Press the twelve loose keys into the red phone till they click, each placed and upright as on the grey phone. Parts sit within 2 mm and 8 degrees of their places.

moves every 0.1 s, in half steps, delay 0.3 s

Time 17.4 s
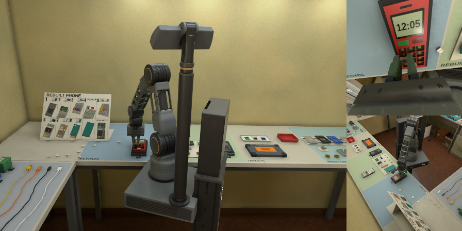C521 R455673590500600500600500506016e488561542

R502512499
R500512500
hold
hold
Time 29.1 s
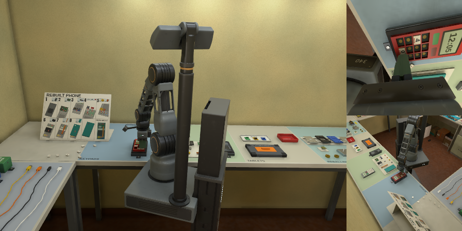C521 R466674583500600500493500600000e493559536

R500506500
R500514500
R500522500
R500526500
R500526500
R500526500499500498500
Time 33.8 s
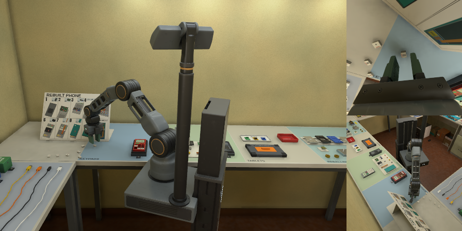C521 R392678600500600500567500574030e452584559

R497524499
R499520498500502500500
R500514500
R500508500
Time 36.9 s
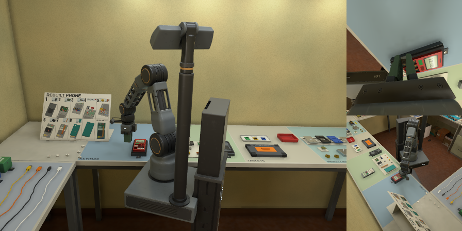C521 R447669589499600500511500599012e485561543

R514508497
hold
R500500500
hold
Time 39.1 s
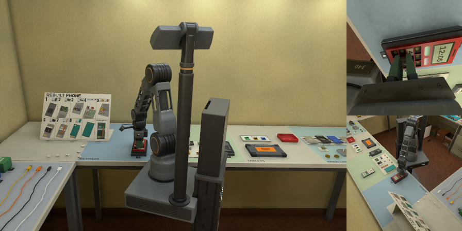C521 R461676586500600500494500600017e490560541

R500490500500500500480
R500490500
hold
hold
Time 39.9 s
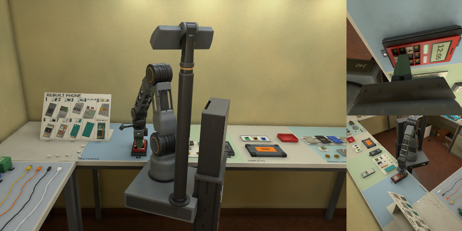C521 R461674586500600500494500600000e490560540

R500522500
R500526500
R500526500
hold
hold
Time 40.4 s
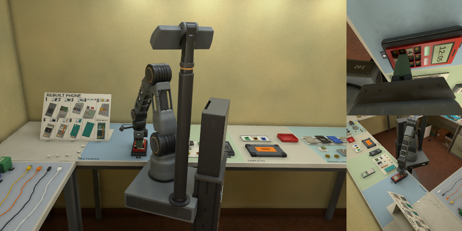C521 R461676586500600500494500600000e489560541

R500514500
R498500501
R493480498497496499500
R482460496500492500530
R454464489500484500500
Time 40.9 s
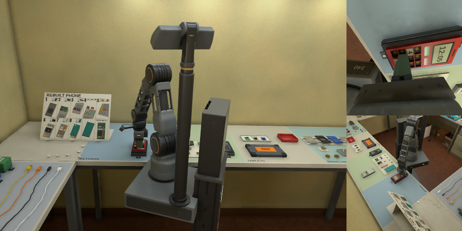C521 R461676586500600501494499600000e489560541

R424484482500474500500
R400498475500468500500
R386500472500468500500
R381500469500468500500
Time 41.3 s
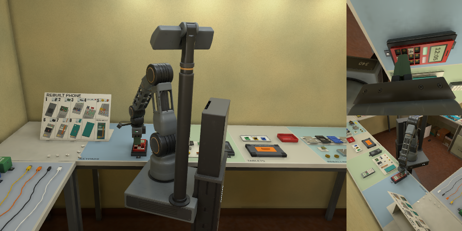C521 R456670585500600500488500599000e491559537

R379502470499466503500
R379500470499466503500
R379500468500466500500
R379502470500466500500
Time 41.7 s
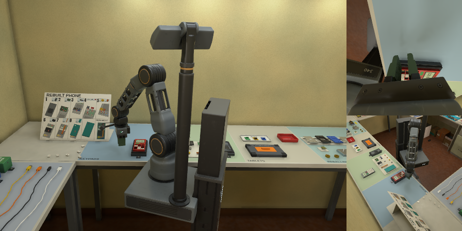C521 R434670579501600500466500594023e481562540

R381502469499466503500
R382504471499468503500
R386508472501468502500
R407516477500472500500
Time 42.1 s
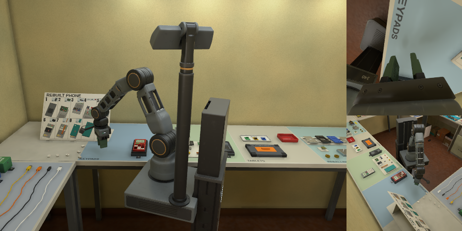C521 R409670572501600500444500583030e467567542

R435520482498476501500
R465514491499486503500
R487506498501494502500
hold
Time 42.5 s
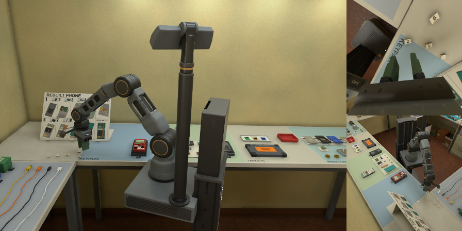C521 R386671566501600500427500568030e453576542

hold
R500502500
hold
hold
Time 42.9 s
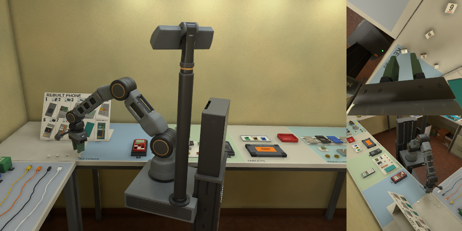C521 R382673565500600500422500563030e450579542

hold
R500510500500502500494
R501524502
R501536502
R501540502
R500534500
R500524500
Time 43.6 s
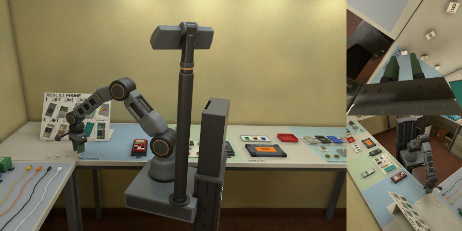C521 R382676565500600500423500564025e449579542

R500512500
R500506500
hold
hold
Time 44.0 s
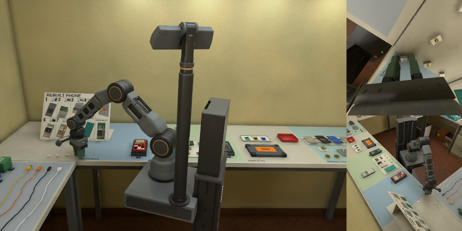C521 R382683565500600500423500564024e446582544

R500500500500502500476
hold
hold
hold
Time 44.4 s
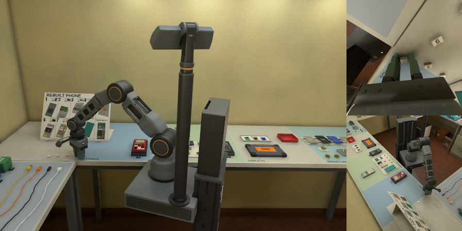C521 R382684565500600500423500564024e446583544

hold
hold
hold
hold
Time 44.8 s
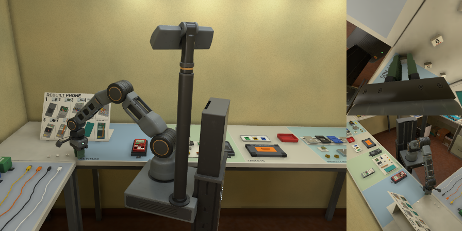C521 R382684565500600500423500564016e446583544

R500488500
R500474500
R503446501500502500500
R508428504500508500500
R529436511500532500500
R555460519500560500500
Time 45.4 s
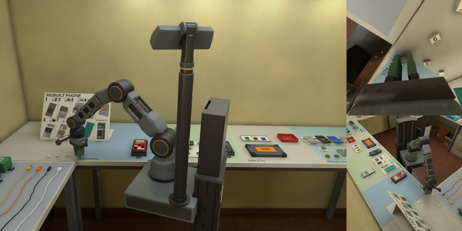C521 R382680565500600500424500564016e447582543

R587482531498582501500
R611494540498594501500
R623498544499598498500
R625500543499600498500
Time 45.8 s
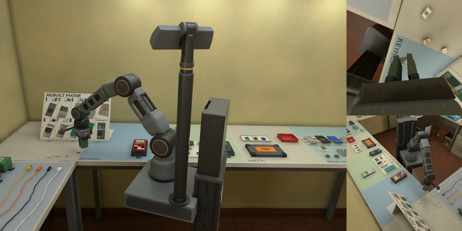C521 R390668568500600500446500584016e455574542

R625500543499602498500
R626500545499602498500
R626500545501600497500
R624502546501600497500
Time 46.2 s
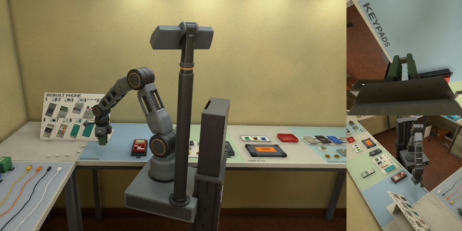C521 R415668577499600500515501599016e470566543

R624506546499602498500
R619510543500598500500
R597518534501586497500
R568522525501570497500
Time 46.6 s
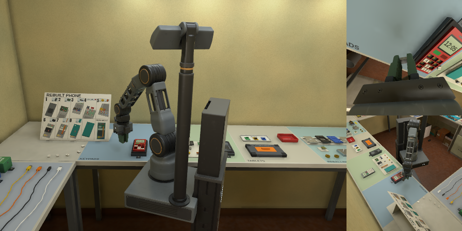C521 R441668587499600500578501563016e483562542

R537518515499542498500
R515508506500518500500
hold
hold
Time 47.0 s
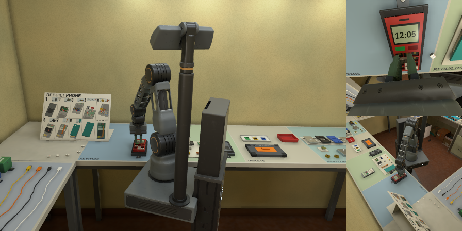C521 R459672594500600500599500510016e489561543

hold
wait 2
R500506500
R500512500
R499514498
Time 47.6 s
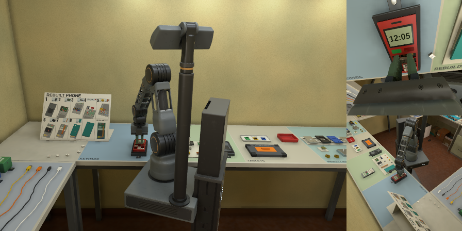C521 R460673594500600500600500506016e489561544

R499514498
R500514500
R500512500
R500508500
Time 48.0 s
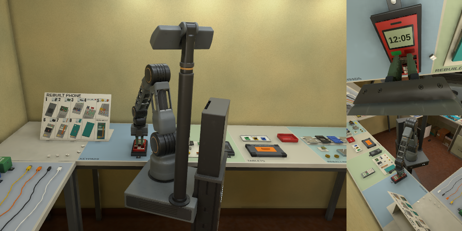C521 R460675594500600500600500506016e488561545

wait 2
R500504500
R500500500501500497510
R500498500501500497508
hold
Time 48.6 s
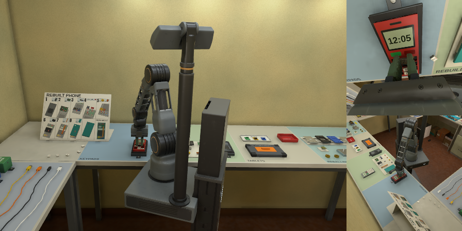C521 R460676594499600500600501507016e488562546

hold
hold
R500494500
R500488500500500500476
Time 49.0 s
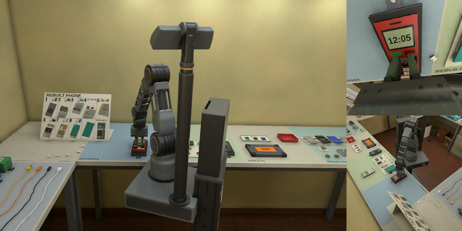C521 R460676594500600500600500506025e488562546

hold
hold
hold
hold
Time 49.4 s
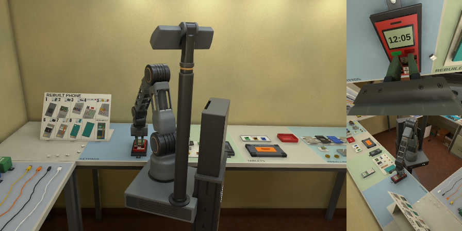C521 R460674594500600500600500506015e488561545

hold
R501506502
R501514502
R500522500
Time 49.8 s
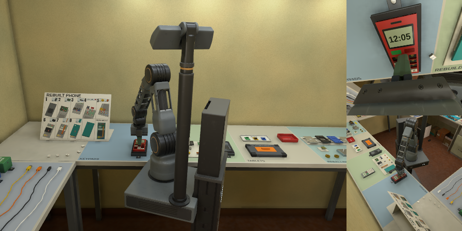C521 R460674594500600500600500506000e488561545

R500526500
R500526500
hold
hold
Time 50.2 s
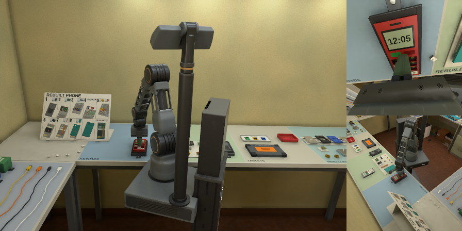C521 R460676594500600501600500506000e488562546

R499514498
R497500499
R493478498500504500500
R480460496501506502530
R451464492500512500500
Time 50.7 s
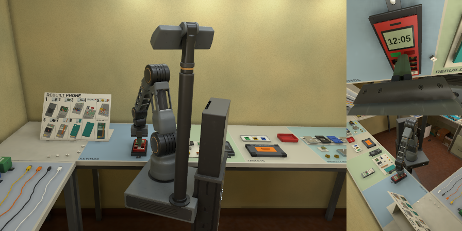C521 R460676594500600500600500506000e488562546

R420484488500520500500
R392498482498524501500
R381500480498526501500
R375500480500526500500
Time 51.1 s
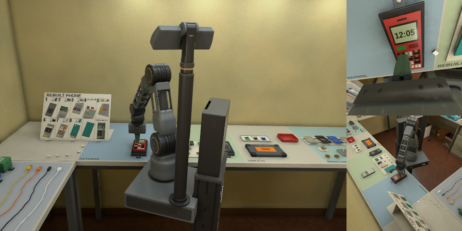C521 R455670593500600500600500502002e488561543

R372500479501526502500
R372500479501526502500
R372500479499526503500
R372502479498524501500
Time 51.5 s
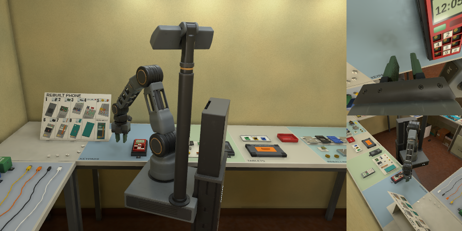C521 R431669589501600500599499483030e478564546

R372502479500524500500
R373504481501526502500
R379508481501526502500
R402516485499522503500
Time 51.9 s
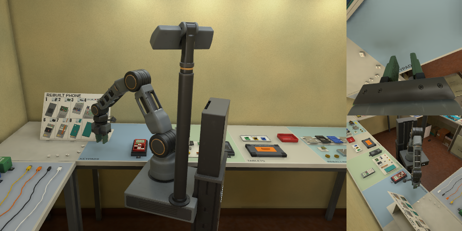C521 R405669584501600500594499466030e463571548

R431522490501518502500
R463516496501512502500
R485506499
hold
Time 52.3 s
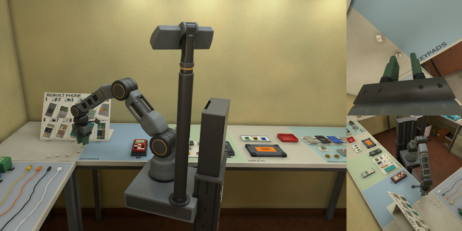C521 R380671579501600500586499450030e449582549

hold
R500500500
hold
hold
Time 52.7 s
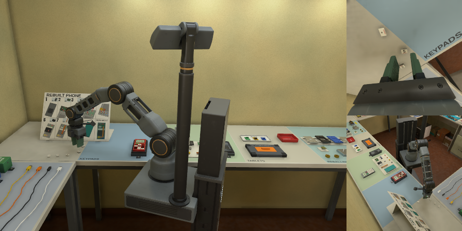C521 R376673579500600500584500445030e445586549

R500512500500504500494
R500524500500508500500
R500536500500508500500
R502540499500506500500
R502536499500504500500
R500524500
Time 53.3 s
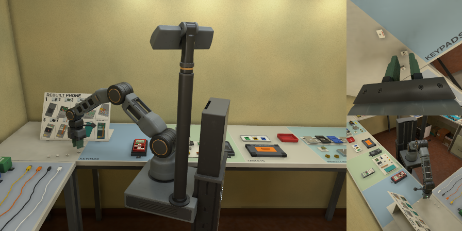C521 R375676579500600500582500442024e445586549

R500514500
hold
R500502500
R500500500500500500476
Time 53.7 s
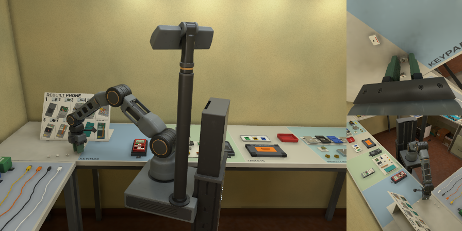C521 R376683579500600500580500440024e443589550

hold
hold
hold
hold
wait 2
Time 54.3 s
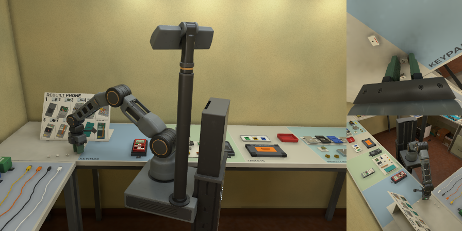C521 R376683579500600500580500440024e442590550

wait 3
R500488500
R500474500
R503446501
R507430502500498500500
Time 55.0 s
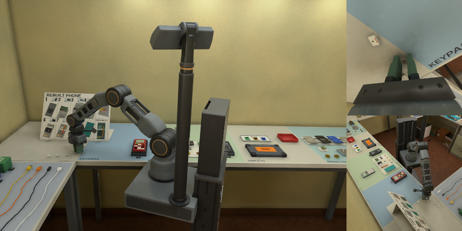C521 R376683579500600500580500440016e442590550

R531436504500490500500
R560460507499482498500
R595480512499476498500
R619494514500472500500
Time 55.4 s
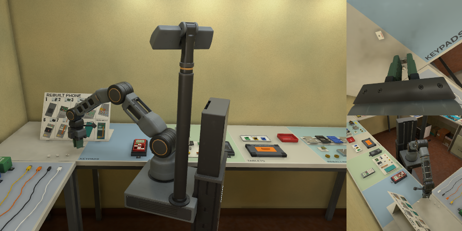C521 R376674579500600500581501441016e446585549

R632500515500470500500
R635500517499470498500
R635500517499472498500
R635500517499472498500
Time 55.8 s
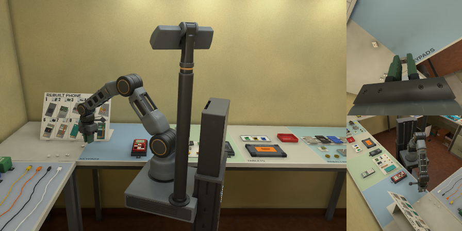C521 R394668581499600500589501455016e458574547

R635500517499470498500
R635500517501470497500
R632504515502470499500
R628510515502470499500
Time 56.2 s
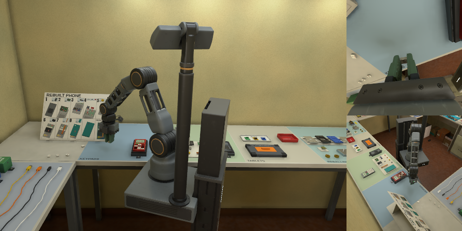C521 R422668585499600500597501474016e475565545

R604518513499474498500
R575522510499480498500
R540518505501488497500
R516508503
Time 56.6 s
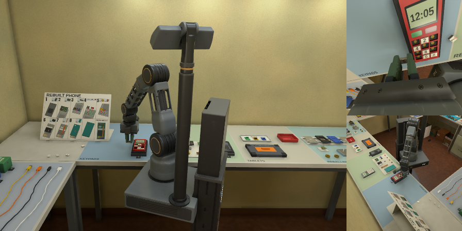C521 R450669589499600500600501496016e488560540

hold
hold
hold
hold
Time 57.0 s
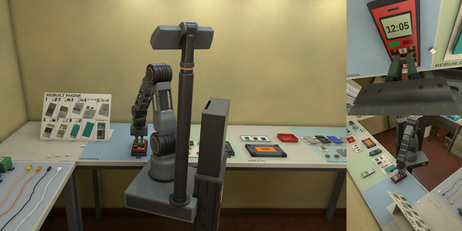C521 R460672590500600500600500506016e490560541

hold
R500506500
R501512502
R501514502
R500514500
R500514500
